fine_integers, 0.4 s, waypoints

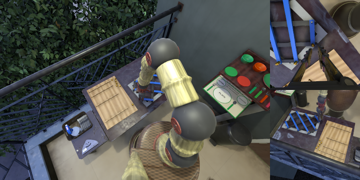R 427 180 704, 1 0 -100, -100 -1 -1, 23. Base. Camera 39 200 1682, 42 4 -90, 10 -99 0
42691,18015,70374,-22261,22108,-103,2306,0,0,0

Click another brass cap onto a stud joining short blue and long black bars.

38137,24331,70824,-22138,22238,30,2607,41,-37,-2
